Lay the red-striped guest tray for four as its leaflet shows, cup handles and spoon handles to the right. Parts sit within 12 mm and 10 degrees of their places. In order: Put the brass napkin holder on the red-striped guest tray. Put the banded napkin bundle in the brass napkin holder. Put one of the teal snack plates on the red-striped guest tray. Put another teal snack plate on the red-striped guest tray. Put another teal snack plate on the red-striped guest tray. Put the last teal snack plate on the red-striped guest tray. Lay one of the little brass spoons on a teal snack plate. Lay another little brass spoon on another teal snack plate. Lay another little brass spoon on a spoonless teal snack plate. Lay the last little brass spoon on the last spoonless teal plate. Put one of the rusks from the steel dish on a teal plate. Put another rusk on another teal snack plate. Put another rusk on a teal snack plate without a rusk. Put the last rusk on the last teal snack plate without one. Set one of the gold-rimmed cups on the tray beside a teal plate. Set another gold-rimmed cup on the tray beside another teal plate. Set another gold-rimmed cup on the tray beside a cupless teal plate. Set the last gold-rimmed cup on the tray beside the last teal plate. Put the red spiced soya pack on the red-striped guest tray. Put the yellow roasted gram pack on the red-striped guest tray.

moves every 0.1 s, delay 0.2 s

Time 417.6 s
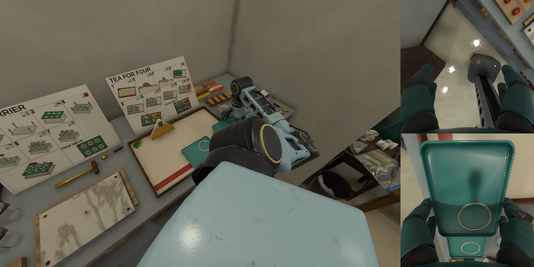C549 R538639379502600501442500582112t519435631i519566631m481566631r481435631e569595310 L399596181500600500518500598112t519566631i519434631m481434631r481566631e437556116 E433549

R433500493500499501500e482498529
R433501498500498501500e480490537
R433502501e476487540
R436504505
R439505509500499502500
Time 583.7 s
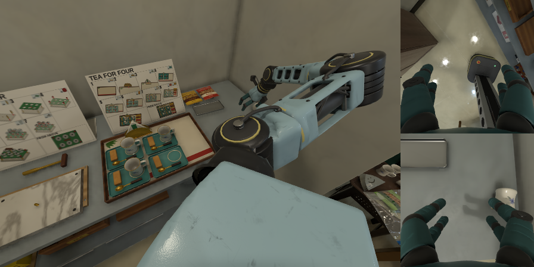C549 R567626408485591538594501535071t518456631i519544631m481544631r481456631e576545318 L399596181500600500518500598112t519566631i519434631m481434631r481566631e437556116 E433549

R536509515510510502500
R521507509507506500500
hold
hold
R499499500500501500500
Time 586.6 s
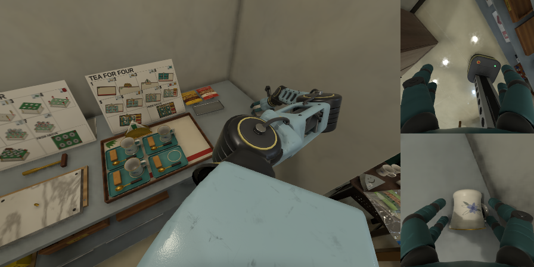C549 R587645420491582557599500516071t518456631i519544631m481544631r481456631e574567321 L399596181500600500518500598112t519566631i519434631m481434631r481566631e436556116 E433549

R500499499t500513500i500488500m500488500r500512500
Rt500512500i500488500m500488500r500512500
Rt500512500i500488500m500502500r500499500
Rt500512500i500488500r500499500
Rt500501499i500497499m500494499r500505499
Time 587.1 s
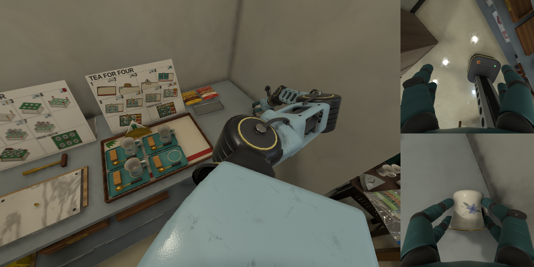C549 R587644420490582556598500517044t518471631i519531631m481535631r481466631e574567322 L399596181500600500518500598112t519566631i519434631m481434631r481566631e436556116 E433549

Rt500505498i500488497m500483498r500514498
Rt500510496i500480494m500476495r500521496
Rt500513496i500479494m500477495r500521495
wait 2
R498490498499500500500
R494480496497499499500m500479495
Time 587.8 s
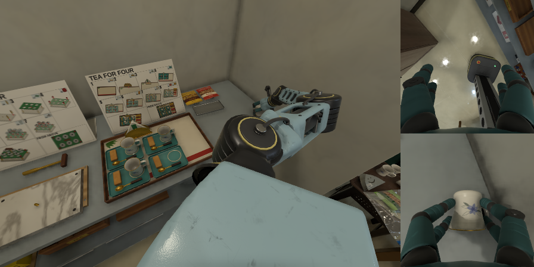C549 R587644420490582557598500517040t518473630i519529631m481533631r481467631e574567322 L399596181500600500518500598112t519566631i519434631m481434631r481566631e436556116 E433549

R483472489493496499500
R470472481489493498500
R458476473485491497500
R450482468483489496500
R446488466482489495500
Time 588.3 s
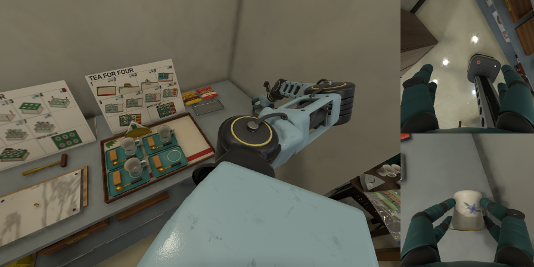C549 R581637416490586550598500521039t518473630i519529631m481533631r481467631e576558320 L399596181500600500518500598112t519566631i519434631m481434631r481566631e436556116 E433549

R444491465482489495500
R443494465482489494500
R443495465482489494500
R444496465483488493500
R443496465483488493500
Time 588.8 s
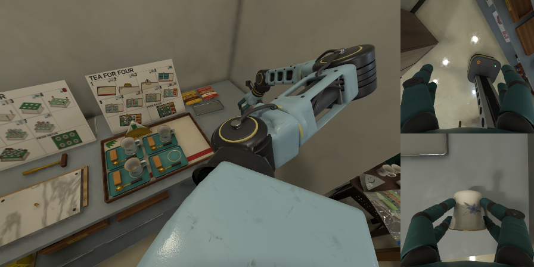C549 R558631402491596525593499536039t518473630i519529631m481533631r481467631e573541322 L399596181500600500518500598112t519566631i519434631m481434631r481566631e436556116 E433549

R443497464483489492500
R443498464483489491500
R444499465484489491500
R443499465484489490500
R443499465484489490500
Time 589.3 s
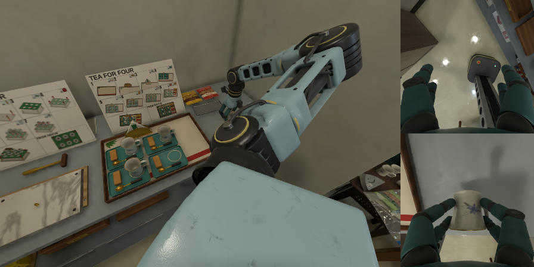C549 R534630385502600499585499552039t518473630i519529631m481533631r481467631e565536329 L399596181500600500518500598112t519566631i519434631m481434631r481566631e437556116 E433549

R443500464485489489500
R444501464485489489500
R444502464486489488500
R443502464486490488500
R443503465487490487500
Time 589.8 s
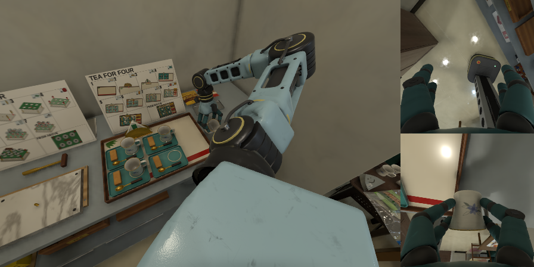C549 R509630369521595478575499566039t518473630i519529631m481533631r481467631e553543341 L399596181500600500518500598112t519566631i519434631m481434631r481566631e437556116 E433549

R444504464488489487500
R444506464488489487500
R446508465489489487500
R449510466490490487500e430537497
R458513471492491488500e435520494
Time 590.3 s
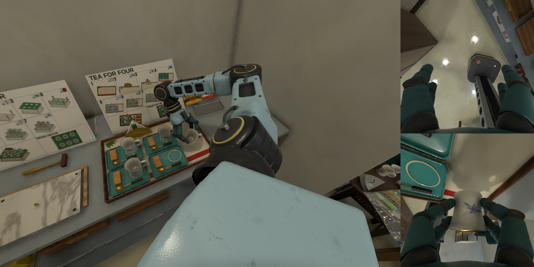C549 R484632353544583465563500578039t518473630i519529631m481533631r481467631e531566351 L399596181500600500518500598112t519566631i519434631m481434631r481566631e437556116 E433549

R469513479494493491500e447509493
R483509488497496495500e469505494
Re486502497
hold
R501500500
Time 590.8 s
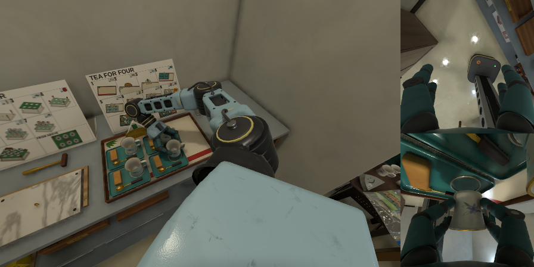C549 R468637342561569462553500585039t518473630i519529631m481533631r481467631e506576349 L399596181500600500518500598112t519566631i519434631m481434631r481566631e438555116 E433549

hold
R500500500500500500500
R500503499498499498500
R501506500496499497500e486501498
R501509500495499496500e485501496
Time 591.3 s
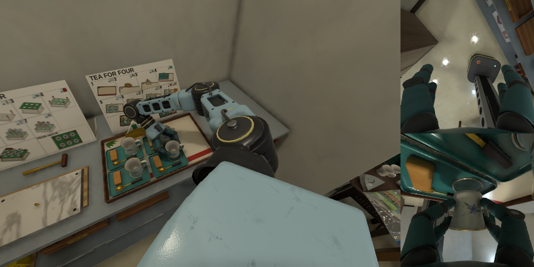C549 R467637342561569462553500585039t518473630i519529631m481533631r481467631e505576348 L399596181500600500518500598112t519566631i519434631m481434631r481566631e437555116 E433549

R500510500496499496500e483499496
R500510500
R500508500499500499500
R501505500
R502502499500500500500t500508498i500485496m500484497r500515497
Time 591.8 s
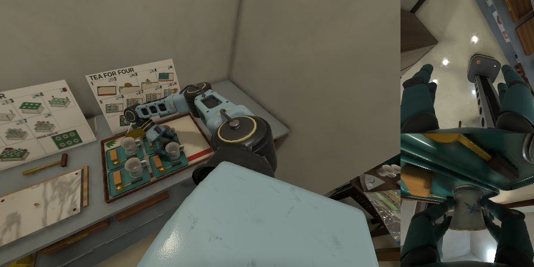C549 R467641342566563459552502586039t518473630i519529631m481533631r481467631e499576347 L399596181500600500518500598112t519566631i519434631m481434631r481566631e437555116 E433549

Rt500503499i500495499m500495499r500505499
Rt500499500i500501500m500501500r500499500
Rt500497500i500503500m500503500r500497500
Rt500495500i500505500m500505500r500495500
R501500500t500485500i500513500m500512500r500488500
Rt500487501i500511500m500510500r500491500
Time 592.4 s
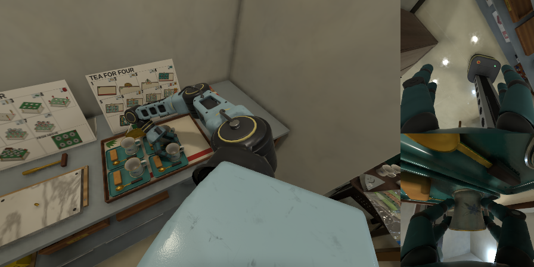C549 R467642342566563459552502586043t518471630i519531631m481535631r481465631e499577347 L399596181500600500518500598112t519566631i519434631m481434631r481566631e437555116 E433549

Rt500492501i500507500m500503500r500496500
hold
hold
hold
hold
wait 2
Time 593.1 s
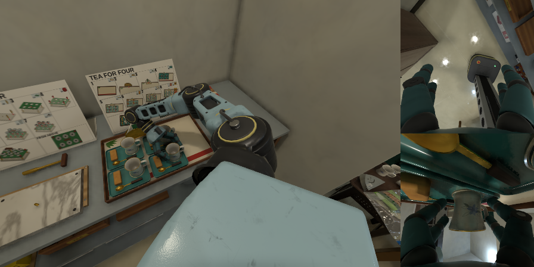C549 R467642342566563459552502586067t518458631i519542631m481542631r481457631e499577346 L399596181500600500518500598112t519566631i519434631m481434631r481566631e437555116 E433549

R502500499
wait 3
R500493501e498494501
R498486502e495488503
R496480503e496484503
R495477503e495485503
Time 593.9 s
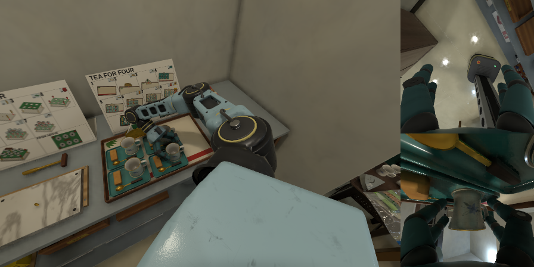C549 R467641342566563459552502586067t518458631i519542631m481542631r481457631e499577347 L399596181500600500518500598112t519566631i519434631m481434631r481566631e437556116 E433549

R494473504e493481503
R492470505t500494500i500507500m500506500r500495500e490477502
R492471505t500482500i500518500m500518500r500483500e488476501
R493475504t500474498i500529497m500529497r500471497e491477499
R496484503t500469491i500532491m500532491r500468491e492486499
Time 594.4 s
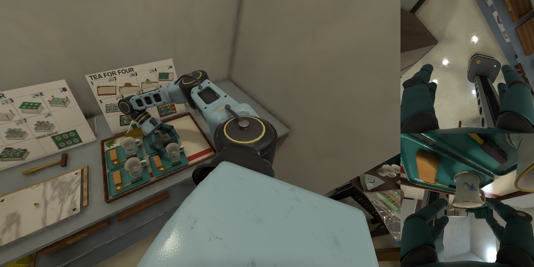C549 R464630344566563459552502586073t518455631i519545631m481545631r481455631e497568348 L399596181500600500518500598112t519566631i519434631m481434631r481566631e437555116 E433549

hold
Ri500513493
hold
hold
B499500501
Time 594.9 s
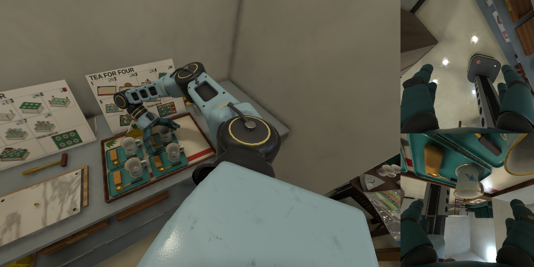C549 R462625345566563459552502586112t518421623i519578623m481578623r481422623e495562348 L399596181500600500518500598112t519566631i519434631m481434631r481566631e437555116 E433549

B494496508
B485488521
B474479536
B465471549
B459465558
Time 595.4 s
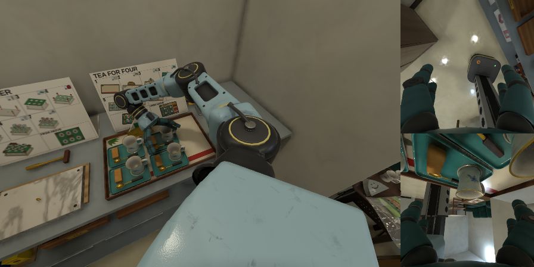C549 R463625345566563459552502586112t518420623i519579622m481579623r481421622e497562348 L400596181501600500518499598112t519566631i519434631m481434631r481566631e437555117 E433549

B455462565
B453461567
B454461566
B458464561
B464470552
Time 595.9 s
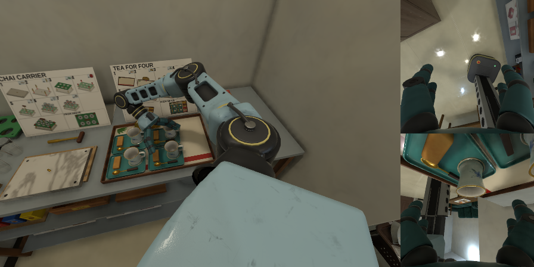C549 R462625345566563459552502586112t518420623i519579622m481579623r481421622e495562348 L399596181500600500518500598112t519566631i519434631m481434631r481566631e432555117 E433549

R500500500 B472477540
B481486525
B491493512
B492493511
B484485523
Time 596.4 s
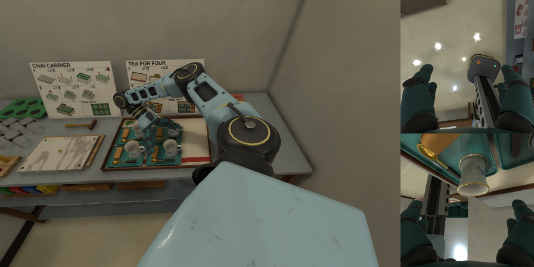C549 R462625345566563459552502586112t518420623i519579622m481579623r481421622e493562348 L399595181500600500518500598112t519566631i519434631m481434631r481566631e435556116 E433549

B472475538
B464466549
B461463553
B463465551
B469471542
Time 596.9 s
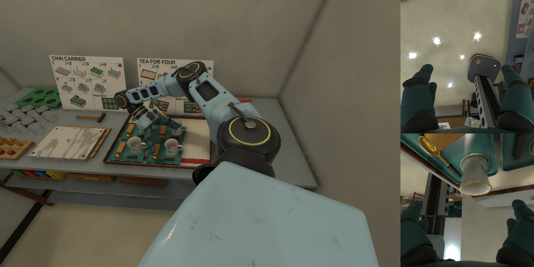C548 R463625345566563459552502586112t518420623i519579622m481579623r481421622e496562349 L400596181500600500518500598112t519566631i519434631m481434631r481566631e433555117 E433549

B479480529
B491491513
hold
B500500500
B499499502
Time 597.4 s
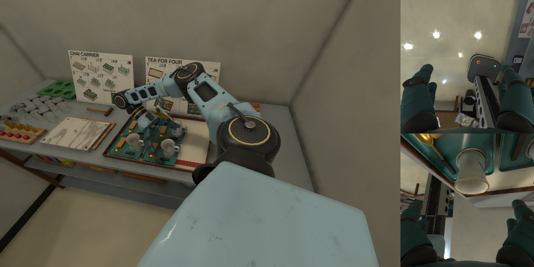C549 R462625345566563459552502586112t518420623i519579622m481579623r481421622e493562348 L398595181500600500518500598112t519566631i519434631m481434631r481566631e436556116 E433549

B498498503
B497498504
B496497505
B495496506
B495495507
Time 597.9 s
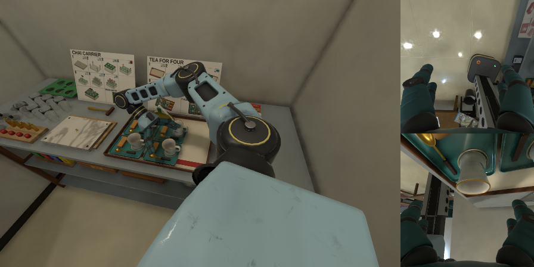C549 R462625345566563459552502586112t518420623i519579622m481579623r481421622e495562348 L399596181500600500518500598112t519566631i519434631m481434631r481566631e437555116 E433549

B495495507
B494495508
B493495509
B493494509
B493493509
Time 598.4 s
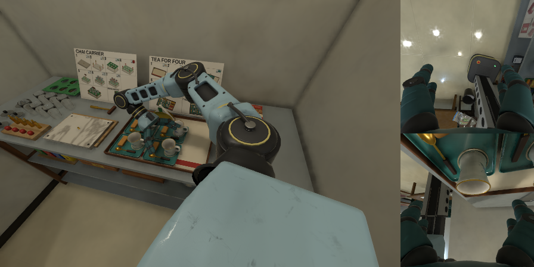C549 R462625345566563459552502586112t518420623i519579622m481579623r481421622e495562348 L399596181500600500518500598112t519566631i519434631m481434631r481566631e437555116 E433549

B493493510
B492493511
B492493511
B492493511
B492493511
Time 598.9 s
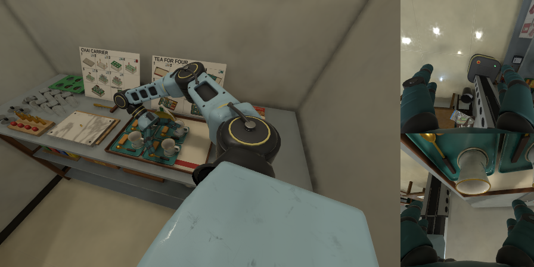C549 R462625345566563459552502586112t518420623i519579622m481579623r481421622e495562348 L399596181500600500518500598112t519566631i519434631m481434631r481566631e437555116 E433549

B492493511
B492493511
B492493510
B492493510
B492493510
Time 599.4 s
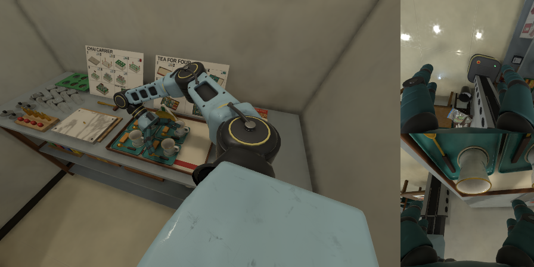C549 R462625345566563459552502586112t518420623i519579622m481579623r481421622e495562348 L399596181500600500518500598112t519566631i519434631m481434631r481566631e437555116 E433549

B493494510
B493494509
B494494508
B494495508
B495495508
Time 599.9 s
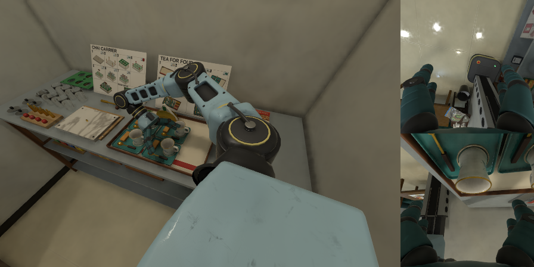C549 R462625345566563459552502586112t518420623i519579622m481579623r481421622e495562348 L399596181500600500518500598112t519566631i519434631m481434631r481566631e437555116 E433549

B495496507
B496496505
B496497504
B497497504
B498498504
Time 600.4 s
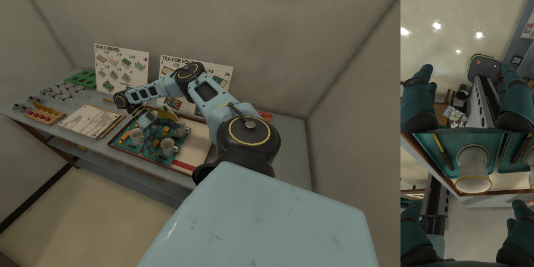C549 R462625345566563459552502586112t518420623i519579622m481579623r481421622e495562348 L399596181500600500518500598112t519566631i519434631m481434631r481566631e437555116 E433549

B498499502
hold
hold
hold
hold
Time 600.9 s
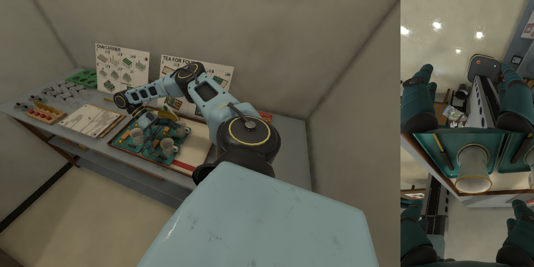C549 R462625345566563459552502586112t518420623i519579622m481579623r481421622e495562348 L399596181500600500518500598112t519566631i519434631m481434631r481566631e437555116 E433549

hold
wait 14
R512499505501500502500t500497498i500503498m500503498r500497498
R525498511503499504500
R541498518504498507500i500502499r500498499
R550498523505498509500
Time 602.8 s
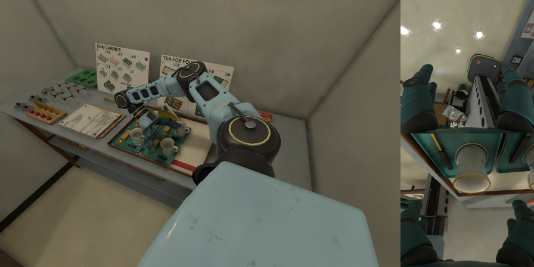C549 R465625346565564459552502586112t518419622i519581622m481581622r481420622e496562349 L399596181500600500518500598112t519566631i519434631m481434631r481566631e438555116 E433549

R556498526506498510500
R557498527506498510500
R558498526506498510500
R558498526506498510500
R558498527506498509500
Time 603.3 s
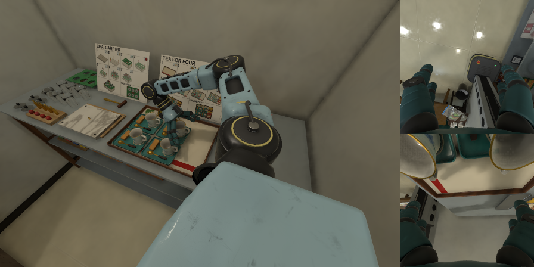C549 R486625357556576467549502587112t518418621i519582621m481582621r481418621e521558352 L399596181500600500518500598112t519566631i519434631m481434631r481566631e437555116 E433549

R558498527506497509500
R558499527506497509500
R558498527506497510500e549506473
R559498526506498510500
R559499526505498510500
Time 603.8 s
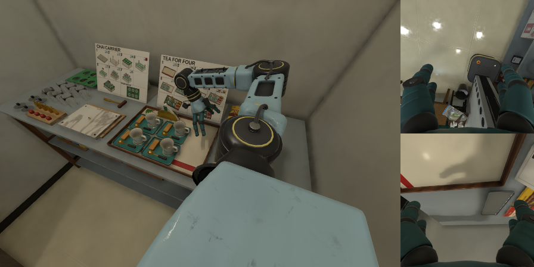C549 R511624370544587476545501589112t518418621i519582621m481582621r481418621e549558345 L399596181500600500518500598112t519566631i519434631m481434631r481566631e437556116 E433549

R559499526506498510500
R559499527506497510500
R559498527506497510500
R559498527506497510500e519503479
R559498527506498510500e515505482
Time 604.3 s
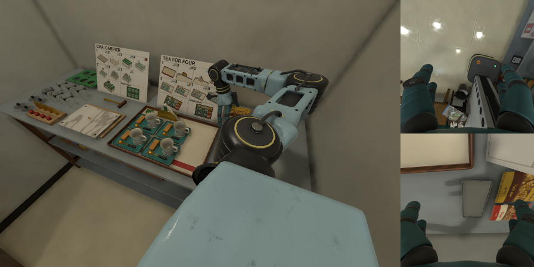C549 R537624382529594485542502591112t518418621i519582621m481582621r481418621e566560332 L399596181500600500518500598112t519566631i519434631m481434631r481566631e437556116 E433549

R558499528506498510500e510505487
R558499528506498510500e506505491
R558499527506498510500e502505496
R557499526506498510500e497505504
R554498525506498509500e492505510
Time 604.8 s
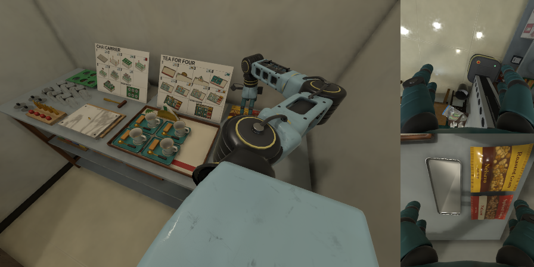C549 R562624395514599493539501592112t518418621i519582621m481582621r481418621e573562325 L399595181500600500518500598112t519566631i519434631m481434631r481566631e436556116 E433549

R546499522505498508500e487503516
R535499517504498506500
R520499511
hold
hold
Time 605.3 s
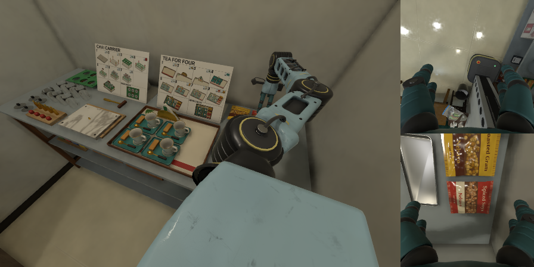C549 R582624404500600499536501593112t518418621i519582621m481582621r481418621e569564329 L399596181500600500518500598112t519566631i519434631m481434631r481566631e436556116 E433549

hold
R500499499
hold
R500504499e501504499 L500505499e500505500
R500511499e500512500 L500512499e500513500
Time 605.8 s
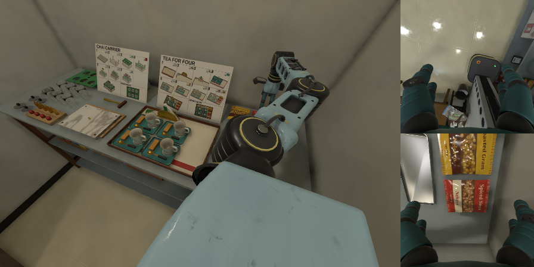C549 R584624405500600500536500593112t518418621i519582621m481582621r481418621e567564331 L399596181500600500518500598112t519566631i519434631m481434631r481566631e436556116 E433549

R500521499e500521500 L500522499e500521500
R500527500e499526500 L500529499e501525500
R500531500e499528501 L500532499e501526499
R500528500e500527500 L500529499e501526500
R500526499e500527500 L500527499e500526500
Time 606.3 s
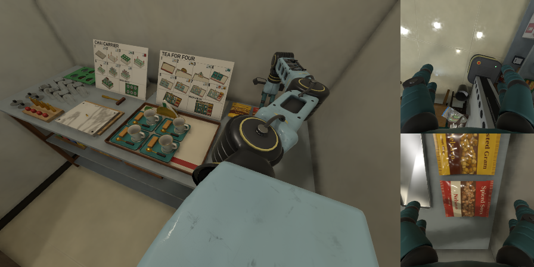C549 R584625405500600500536500593112t518418621i519582621m481582621r481418621e567563331 L399597181500600500518500598112t519566631i519434631m481434631r481566631e437555116 E433549

R500524499e501526499 L500525499e500526500
R500520499e501525499 L500520499e499527501
R500512499 L500512499e499519501
hold
hold
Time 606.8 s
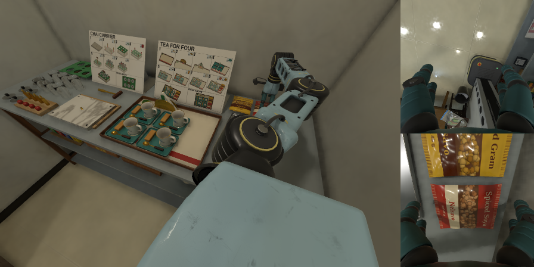C549 R584624405500600500536500593112t518418621i519582621m481582621r481418621e567563331 L399596181500600500518500598112t519566631i519434631m481434631r481566631e437554116 E433549

hold
R506507496
R510515494
R510521494
R506521496
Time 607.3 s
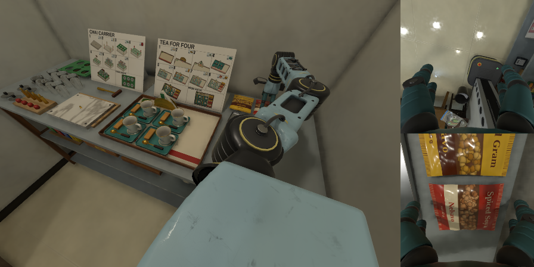C549 R585625405500600500536500593112t518418621i519582621m481582621r481418621e568564331 L399595181500600500518500598112t519566631i519434631m481434631r481566631e437555116 E433549

R502514498
R500507499
hold
Rt500506504i500494504m500494505r500506505
Rt500502502i500499501m500498502r500502502
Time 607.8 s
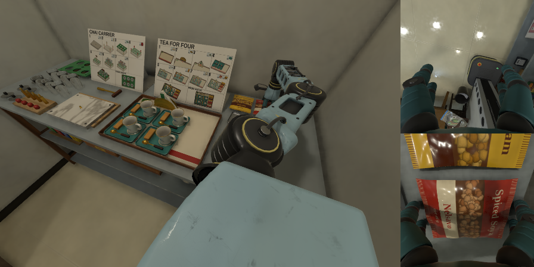C549 R587632404500600500536500593112t518418621i519582621m481582621r481418621e567567330 L399595181500600500518500598112t519566631i519434631m481434631r481566631e436555116 E433549

Rt500504502i500493504m500493504r500508504
Rt500506504i500494504m500492504r500507504
Rt500507504m500493504
Rt500502502i500500499m500499500r500499500
Rt500504501i500492503m500493503r500507503
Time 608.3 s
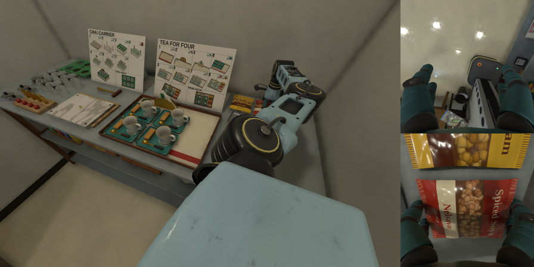C549 R587632404500600500536500593112t518423625i519577624m481577624r481423625e567567331 L399595181500600500518500598112t519566631i519434631m481434631r481566631e436555116 E433549

Rt500509504i500484507m500484507r500515506
Rt500513505i500478509m500478509r500522508
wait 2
R499490499r500520507
R496480497
R485472489500501501500m500480507
R472472480499501501500
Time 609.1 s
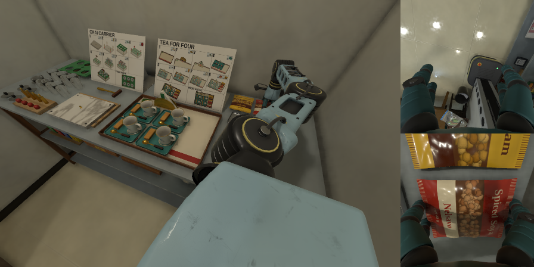C549 R587631404500600500536500593112t518425625i519575625m481575626r481425625e567566330 L399595181500600500518500598112t519566631i519434631m481434631r481566631e436556116 E433549

R459476471
R451482467498500501500
R447488464
R446492463497500502500
R446494463497500502500
